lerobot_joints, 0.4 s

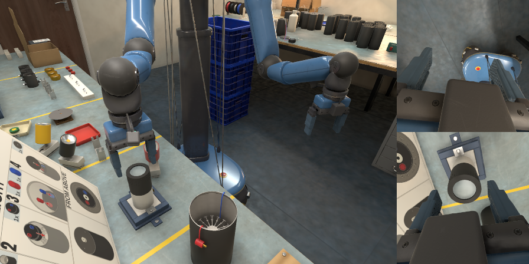R joints 2 49 56 0 -105 153, 694 -239 158, 0 0 -100, -42 91 0, 76. L joints 19 21 94 0 -115 -19, 523 365 94, 0 0 -100, 0 -100 0, 94. Torso joints 658. Base. Camera 1173 -142 560, -82 10 -56, 13 99 -1
{"right_j1.pos": 2.2, "right_j2.pos": 49.1, "right_j3.pos": 56.3, "right_j4.pos": -0.1, "right_j5.pos": -105.3, "right_j6.pos": 152.9, "right_grip.pos": 81, "left_j1.pos": 18.6, "left_j2.pos": 21.0, "left_j3.pos": 94.1, "left_j4.pos": 0.0, "left_j5.pos": -115.1, "left_j6.pos": -18.6, "left_grip.pos": 100, "t1.pos": 657.9, "forward.pos": 0.0, "left.pos": 0.0, "turn_left.pos": 0.0}

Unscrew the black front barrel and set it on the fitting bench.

{"right_j1.pos": 1.9, "right_j2.pos": 48.2, "right_j3.pos": 48.7, "right_j4.pos": -0.1, "right_j5.pos": -96.6, "right_j6.pos": 153.2, "right_grip.pos": 81, "left_j1.pos": 18.6, "left_j2.pos": 21.0, "left_j3.pos": 94.1, "left_j4.pos": 0.0, "left_j5.pos": -115.0, "left_j6.pos": -18.6, "left_grip.pos": 100, "t1.pos": 657.9, "forward.pos": 0.0, "left.pos": 0.3, "turn_left.pos": 0.0}
